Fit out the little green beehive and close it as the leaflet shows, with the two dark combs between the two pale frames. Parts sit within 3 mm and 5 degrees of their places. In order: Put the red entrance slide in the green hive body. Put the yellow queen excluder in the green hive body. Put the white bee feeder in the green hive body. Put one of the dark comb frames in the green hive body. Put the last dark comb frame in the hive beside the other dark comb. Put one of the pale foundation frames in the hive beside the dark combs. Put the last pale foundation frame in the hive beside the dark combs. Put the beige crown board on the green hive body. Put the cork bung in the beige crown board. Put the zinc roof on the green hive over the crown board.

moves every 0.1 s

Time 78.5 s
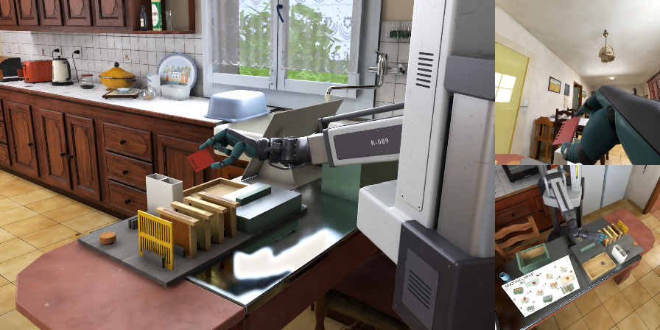C517 R475589561416544469446426541025t515513622i515573623m507533570r492528564l483531557e547583549

R520494504525494496500
R520496506525493494500
R520499508525493493500
R521501511524493492500
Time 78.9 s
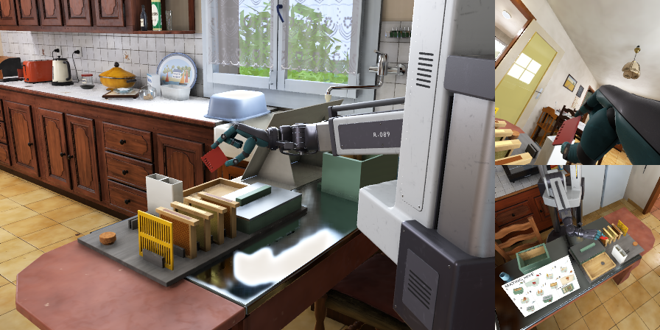C517 R484588563423561481437423508025t515513622i515573623m507533570r492528564l483531557e553576554

R522503514524493490500
R523506519523492489500
R524509522522492488500
R525512527521491486500
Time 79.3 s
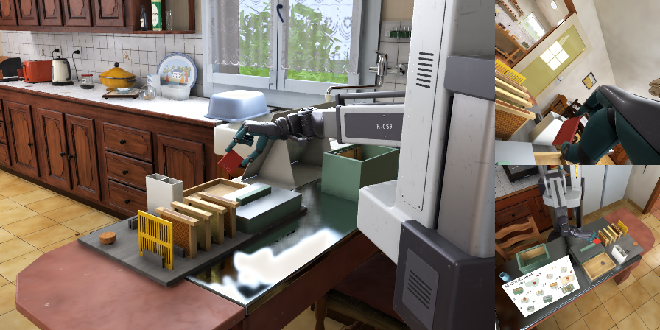C517 R494592571436576496426437476025t515513622i515573623m507533570r492528564l483531557e558568561

R527514531519491485500
R530515536517491484500
R531517538515491483500
R532518541512491482500
